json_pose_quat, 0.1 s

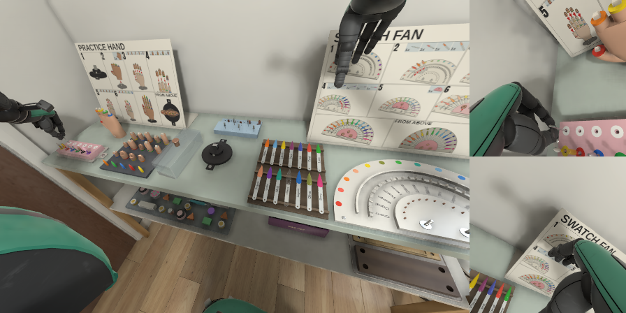R 602 4 257, 0 0 -100, 100 0 0, 96, tips 15 -12 123, 21 106 124, 4 106 125, -13 107 122, -28 104 102. L 366 861 66, -4 19 -98, -79 -60 -8, 0, tips 15 -38 124, 16 -55 125, 6 -44 69, -10 -41 61, -22 -40 55. Camera 181 37 403, 61 35 -71, 40 -91 -10
{"right": {"position": [0.602, 0.004, 0.257], "rotation": [0.000, -0.707, -0.707, 0.000], "gripper": 0.096, "thumb": [0.015, -0.012, 0.123], "index": [0.021, 0.106, 0.124], "middle": [0.004, 0.106, 0.125], "ring": [-0.013, 0.107, 0.122], "little": [-0.028, 0.104, 0.102]}, "left": {"position": [0.366, 0.861, 0.066], "rotation": [0.076, -0.893, 0.439, 0.062], "gripper": 0.000, "thumb": [0.015, -0.038, 0.124], "index": [0.016, -0.055, 0.125], "middle": [0.006, -0.044, 0.069], "ring": [-0.010, -0.041, 0.061], "little": [-0.022, -0.040, 0.055]}}

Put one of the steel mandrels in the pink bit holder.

{"right": {"rotation": [0.000, -0.708, -0.707, 0.000]}, "left": {"position": [0.366, 0.861, 0.061], "rotation": [0.076, -0.893, 0.439, 0.061], "thumb": [0.016, -0.042, 0.123], "index": [0.017, -0.051, 0.124], "ring": [-0.010, -0.041, 0.062], "little": [-0.021, -0.040, 0.055]}}
